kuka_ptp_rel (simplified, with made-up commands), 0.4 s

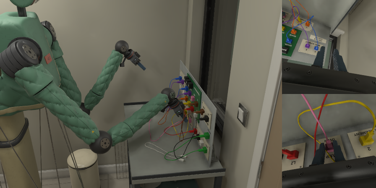R joints 33 6 -38 82 5 -78 37, 910 17 87, 55 0 -84, -1 100 0, 23. L joints 15 -5 7 134 -10 -105 -2, 681 302 336, 65 14 -74, -21 98 0, 24. Torso joints 915. Base. Camera 501 -1434 983, 8 90 -44, 99 -10 -2

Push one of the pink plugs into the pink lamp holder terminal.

R: PTP_REL {A1 -0.36, A2 0.13, A3 -0.04, A4 0.91, A5 -0.12, A6 -0.55, A7 0.13}
